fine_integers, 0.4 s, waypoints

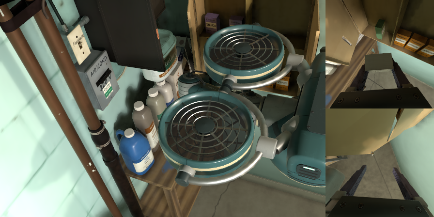R 293 -16 1179, 2 17 -99, 88 -46 -7, 80. L 345 332 1082, 54 35 -77, 55 -84 0, 53. Camera -690 8 2107, 57 41 -71, 43 -89 -17
29324,-1590,117855,-25697,-15493,-1511,8000,34457,33184,108154,-26655,-7941,-9667,5301

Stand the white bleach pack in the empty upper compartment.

29330,-1579,117870,-25685,-15489,-1517,8000,43251,23718,115627,-29281,-1136,-10647,4311
